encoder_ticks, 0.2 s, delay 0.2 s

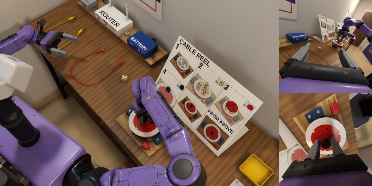R joints 127 53 62 122 80 97 149, 416 -182 80, 0 0 -100, -89 45 0, 39. L joints 150 100 29 110 4 -68 120, 469 281 172, 31 -95 -7, -94 -31 11, 94. Torso joints 590. Camera -13 -525 1089, 42 36 -83, 60 -80 -4
3490,2653,2749,3436,2956,3153,3744,39,3758,3191,2379,3297,2090,1276,3412,94,590

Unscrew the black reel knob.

3500,2647,2739,3433,2965,3146,3467,3,3759,3189,2377,3297,2091,1277,3410,94,590
